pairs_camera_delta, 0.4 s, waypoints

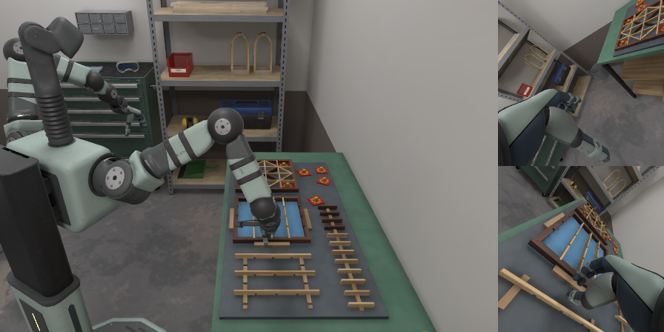R 56 234 1153, -1 87 49, 18 -48 86, 17, tips 12 24 105, 20 54 105, 5 54 105, -8 34 55. L -460 -148 1461, -1 88 48, -49 42 -76, 81, tips 13 10 103, 18 -89 104, 3 -89 105, -11 -90 102. Base. Camera 834, 1 -88 -48

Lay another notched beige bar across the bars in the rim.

R: position x=+5 y=+25 z=-14 rotation rx=+0.1 ry=-8.9 rz=-4.8 grip=-1 thumb thumb_x=+0 thumb_y=+0 thumb_z=+0 index index_x=+0 index_y=+0 index_z=+0 middle middle_x=+0 middle_y=+0 middle_z=+0 ring ring_x=+0 ring_y=+1 ring_z=-1 | L: position x=+0 y=+0 z=+0 rotation rx=+0.0 ry=+0.0 rz=-0.1
